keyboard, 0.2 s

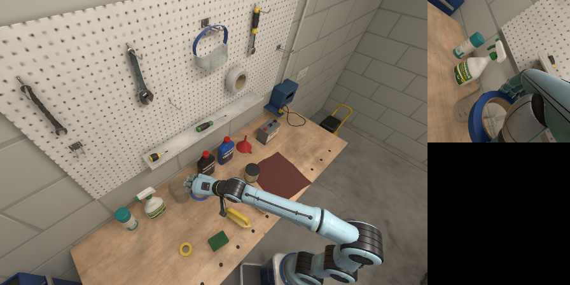R -58 892 434, -11 91 41, -97 -18 13, 104, tips 18 -8 148, 25 113 149, 5 115 149, -15 111 145, -33 108 129. Camera 1140, 1 77 64, 100 -1 0

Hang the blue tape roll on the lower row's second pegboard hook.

> d2 r39 w8 i7 q4 j1 x15
